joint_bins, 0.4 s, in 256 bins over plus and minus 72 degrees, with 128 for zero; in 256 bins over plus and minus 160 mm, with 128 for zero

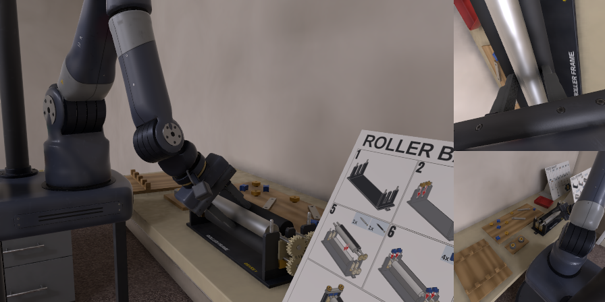R joints 74 43 116 84 43 -60, 306 -306 77, 71 0 -70, -70 0 -71, 39. Torso joints 496. Base. Camera -94 -979 337, 48 86 -17, 87 -49 0

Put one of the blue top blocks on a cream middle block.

132 115 129 108 130 147 71 128 128 128 128
